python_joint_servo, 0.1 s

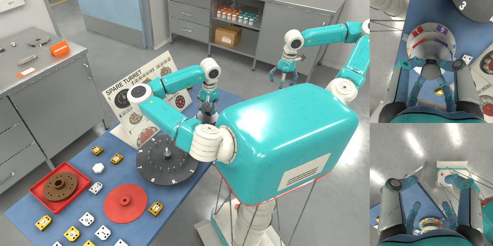R joints 111 86 -95 131 -69 80 108, 337 -286 169, 0 0 -100, -71 71 0, 71, tips 0 -42 123, 42 0 123, 0 42 123, -42 0 123. L joints 82 43 -58 123 -85 100 -162, 340 110 135, 1 -1 -100, -21 98 -1, 33, tips 0 23 123, 24 0 122, 0 -24 123, -23 0 123. Torso joints 408. Base. Camera -421 544 908, 66 -28 -70, -40 -91 -2
right.servo_j([1.930, 1.502, -1.651, 2.294, -1.199, 1.391, 1.887])
right.gripper.move(0.071)
right.move_thumb(0.000, -0.042, 0.123)
right.move_index(0.042, 0.000, 0.123)
right.move_middle(0.000, 0.042, 0.123)
right.move_ring(-0.042, 0.000, 0.123)
left.servo_j([1.434, 0.759, -1.011, 2.150, -1.480, 1.753, -2.821])
left.gripper.move(0.033)
left.move_thumb(0.000, 0.023, 0.123)
left.move_index(0.024, 0.000, 0.122)
left.move_middle(0.000, -0.024, 0.123)
left.move_ring(-0.023, 0.000, 0.123)
torso.move(0.408)
base.move(0.000, 0.000, 0.000)

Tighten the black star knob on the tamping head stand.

right.servo_j([1.923, 1.500, -1.656, 2.296, -1.207, 1.383, 1.889])
right.move_thumb(0.000, -0.042, 0.124)
right.move_middle(0.000, 0.043, 0.122)
right.move_ring(-0.043, 0.000, 0.123)
left.servo_j([1.441, 0.763, -1.029, 2.150, -1.481, 1.737, -2.796])
left.gripper.move(0.036)
left.move_thumb(0.000, 0.025, 0.123)
left.move_index(0.026, 0.000, 0.122)
left.move_middle(0.000, -0.026, 0.123)
left.move_ring(-0.025, 0.000, 0.123)
torso.move(0.411)
